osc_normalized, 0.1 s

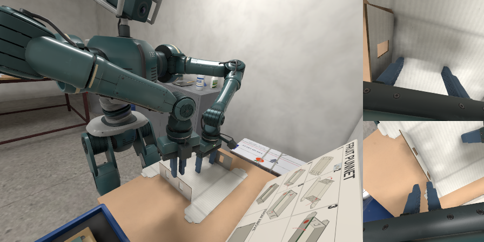R 435 -73 932, 2 6 -100, 30 95 6, 14. L 412 116 844, 0 0 -100, -3 -100 0, 78. Base. Camera 696 -374 1274, -61 68 -41, 72 69 9

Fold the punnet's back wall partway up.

[0.060, 0.000, 0.010, 0.001, -0.002, -0.110, 0.74, 0.000, 0.000, 0.000, 0.000, 0.000, 0.000, -0.41, 0.000, 0.000, 0.000]
